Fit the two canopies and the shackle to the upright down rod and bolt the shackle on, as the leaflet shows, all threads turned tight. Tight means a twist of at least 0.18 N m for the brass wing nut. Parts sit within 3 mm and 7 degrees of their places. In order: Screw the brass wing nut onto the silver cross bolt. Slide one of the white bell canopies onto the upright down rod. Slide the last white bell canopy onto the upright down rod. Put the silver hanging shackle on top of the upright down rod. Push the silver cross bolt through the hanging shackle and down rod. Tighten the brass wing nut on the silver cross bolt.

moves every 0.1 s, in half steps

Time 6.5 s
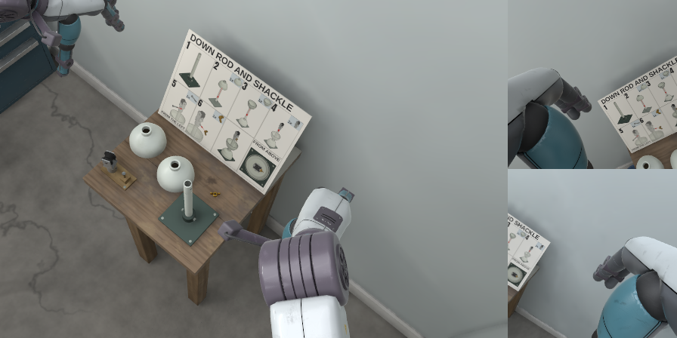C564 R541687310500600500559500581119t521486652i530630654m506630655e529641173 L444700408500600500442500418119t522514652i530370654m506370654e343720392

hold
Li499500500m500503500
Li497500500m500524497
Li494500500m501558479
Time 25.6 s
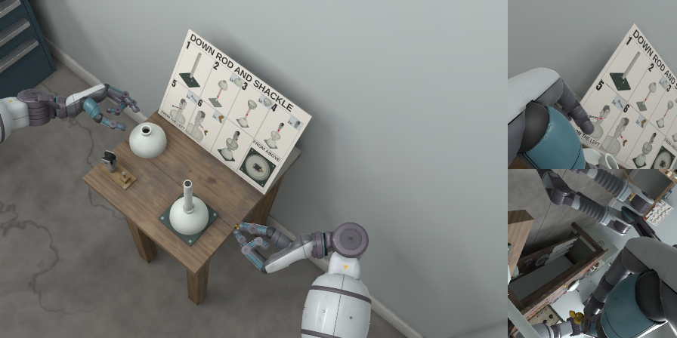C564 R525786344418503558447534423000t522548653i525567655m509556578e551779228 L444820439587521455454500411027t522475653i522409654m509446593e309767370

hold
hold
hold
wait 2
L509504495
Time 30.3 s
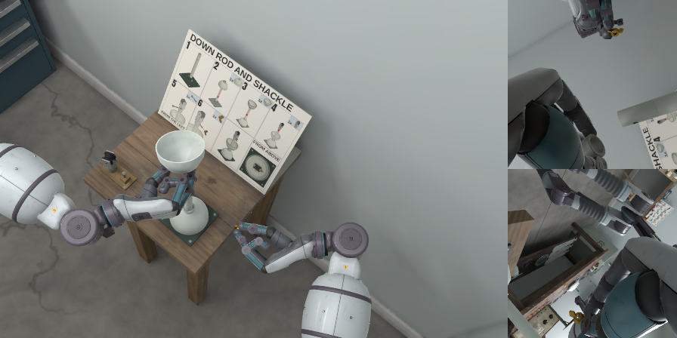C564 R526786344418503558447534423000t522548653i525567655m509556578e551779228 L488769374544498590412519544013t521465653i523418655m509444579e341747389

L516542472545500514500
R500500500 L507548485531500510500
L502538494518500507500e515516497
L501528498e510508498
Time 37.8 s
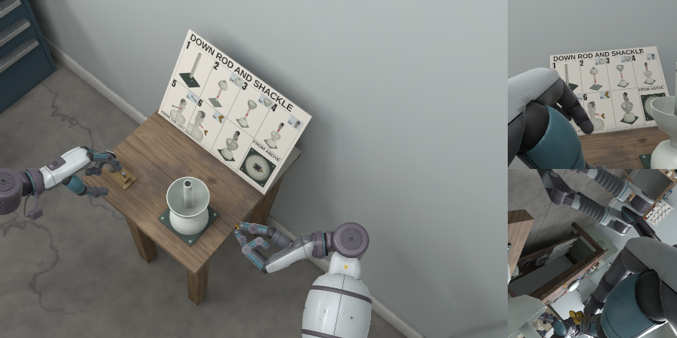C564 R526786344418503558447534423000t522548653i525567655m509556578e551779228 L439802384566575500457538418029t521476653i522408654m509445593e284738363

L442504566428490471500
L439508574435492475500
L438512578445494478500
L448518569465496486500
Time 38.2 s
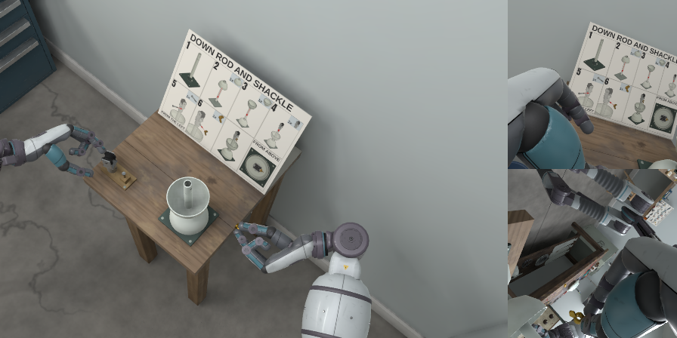C564 R526786344418503558447534423000t522548653i525567655m509556578e551779228 L427803398578557475466506406029t521476653i522408654m509445593e276732356

L462524555481496492500
L474524546490498497500
L477528543494498498500
L485530543497500497500
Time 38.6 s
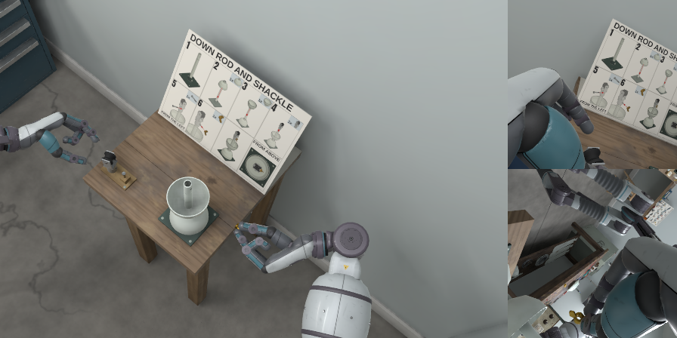C564 R526786344418503558447534423000t522548653i525567655m509556578e551779228 L422807407580553472467501406029t521476653i522408654m509445593e275733355

L489546535
L496546533
L503540521500498500500
L508532512
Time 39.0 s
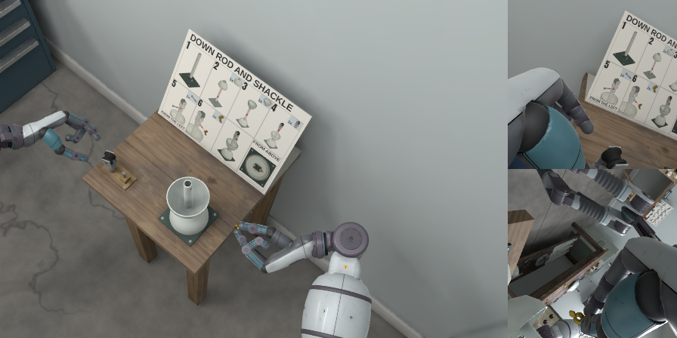C564 R526786344418503558447534423000t522548653i525567655m509556578e551779228 L421815412580553471467500406029t521476653i522408654m509445593e277741355

L507518504
L503506500
hold
hold
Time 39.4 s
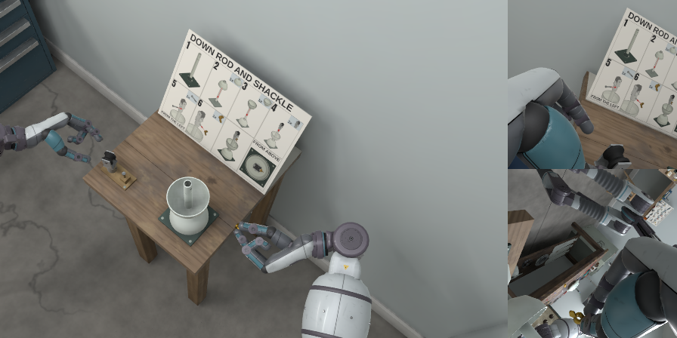C564 R526786344418503558447534423000t522548653i525567655m509556578e551779228 L422817413580553472467500406029t521476653i522408654m509445593e278744356

L501502498
L508506496
L516514493
L529524487
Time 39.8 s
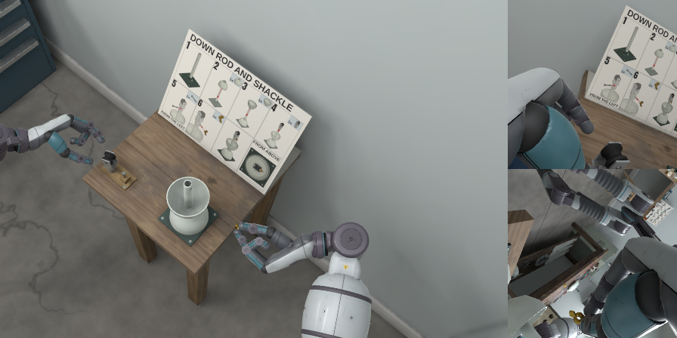C564 R526786344418503558447534423000t522548653i525567655m509556578e551779228 L423819412580553472467500406029t521476653i522408654m509445593e279745356

L537532484t500498500
L540532484t500496500i500503500
L537526487t500495500
L526518490t500495500i500503501
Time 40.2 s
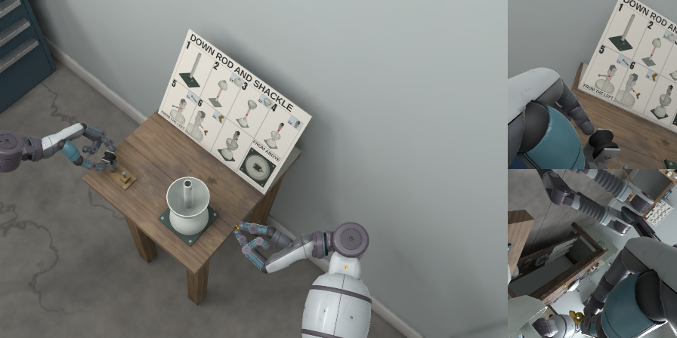C564 R526786344418503558447534423000t522548653i525567655m509556578e551779228 L432825409580552472467500406024t521472653i522410654m509445593e283751359

L515510494t500496500i500503500
L505502497t500496500i500505500
Lt500501500i501505500
Li500504500
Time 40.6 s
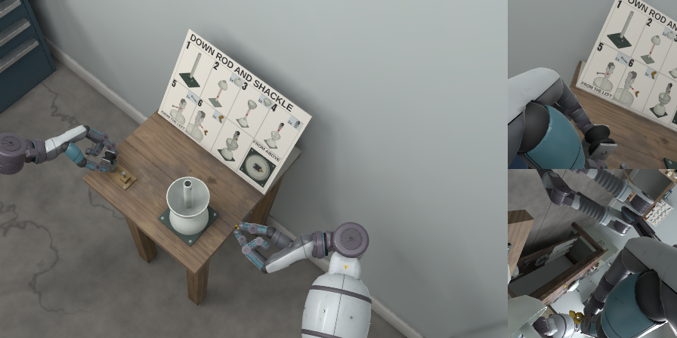C564 R526786344418503558447534423000t522548653i525567655m509556578e551779228 L433826408580553472467500406019t521470653i523415655m509445593e285752359

L500502500500502500500i500505500
Li500505500
L500500500i500505500
Li500505500
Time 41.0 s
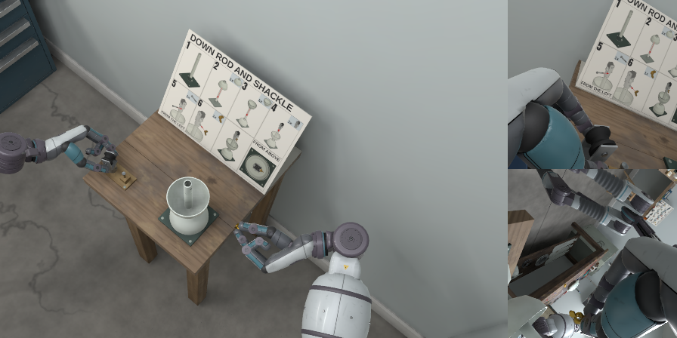C564 R526786344418503558447534423000t522548653i525567655m509556578e551779228 L433826408580553471466500406018t521471653i523421655m509445593e285752359

Li500505500
Lt501495499i501504499
L500494500t501487498i501509497m500501497
L500486500t502481496i503516495m500501496
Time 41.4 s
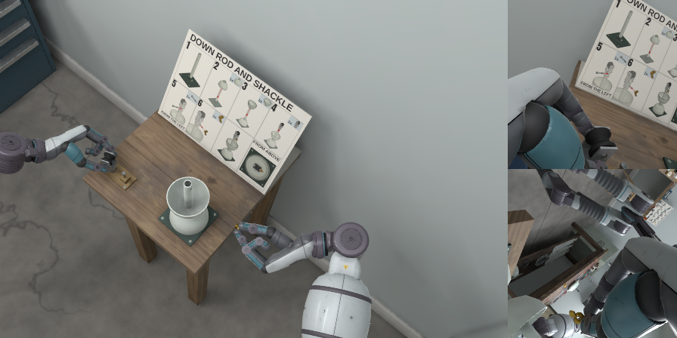C564 R526786344418503558447534423000t522548653i525567655m509556578e551779228 L433825408580553471466500406014t521469653i523423655m509446591e285752359

L503466500t502481495i503517494m500501496
L505446497t502480495i503519494m500500496
L512424492m500500496e495446512
L519414487m500500496e494444511
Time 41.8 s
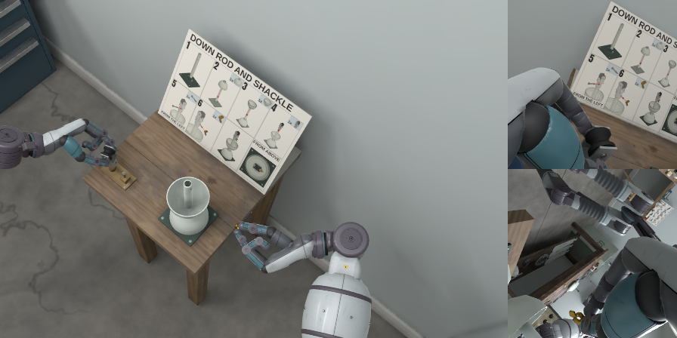C564 R526786344418503558447534423000t522548653i525567655m509556578e551779228 L435814407580552472467500406013t520468653i523423655m509446586e284744361

L532402480m500500496e500456510
L545392475e502466510
L555390465t503481496m500500496e511472515
L562394460
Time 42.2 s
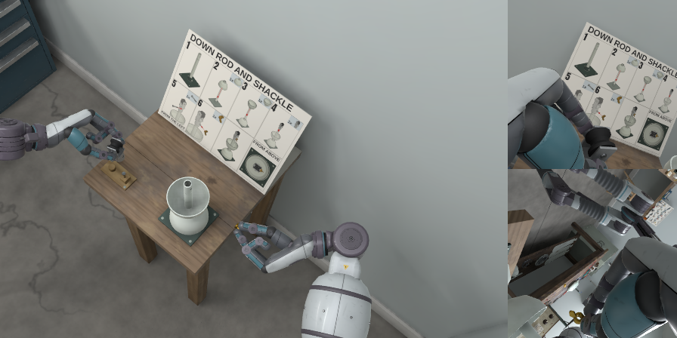C564 R526786344418503558447534423000t522548653i525567655m509556578e551779228 L444793402580553472467500406013t520468653i523423655m509446581e284737363

L569398458500506500500
L573402456500510500500m500499498
L578406456500514500500
L580410454500516500500e555480543
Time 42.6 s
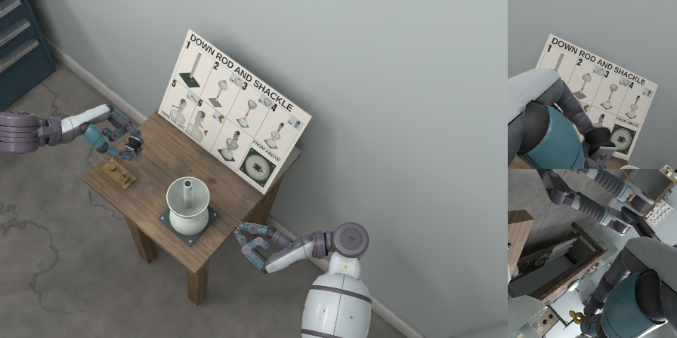C564 R526786344418503558447534423000t522548653i525567655m509556578e551779228 L457776394578553467462500408014t520468653i523423655m509445579e291734370

L584414452500520500500e567476548
L588420451500522500500e571476549
L592434449500524500500e581480549
L593450447498524499500e588484547
